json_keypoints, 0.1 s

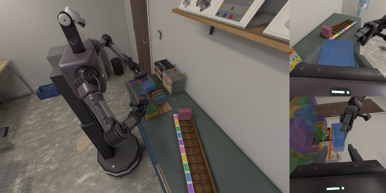R 412 -30 203, 43 90 0, 0 0 100, 60. L 452 74 229, 32 -86 -40, -94 -34 0, 98. Base. Camera 257 -844 943, 13 72 -68, 96 -26 -10
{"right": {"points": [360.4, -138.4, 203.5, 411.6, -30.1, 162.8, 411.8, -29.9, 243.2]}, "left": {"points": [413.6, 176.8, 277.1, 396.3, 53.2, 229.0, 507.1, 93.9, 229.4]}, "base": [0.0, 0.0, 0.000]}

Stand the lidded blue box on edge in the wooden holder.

{"right": {"points": [360.5, -139.4, 201.8, 411.7, -31.0, 161.1, 412.0, -30.9, 241.5]}, "left": {"points": [413.6, 177.9, 275.5, 400.5, 55.8, 227.4, 502.8, 93.4, 227.8]}, "base": [0.0, -0.1, -0.001]}
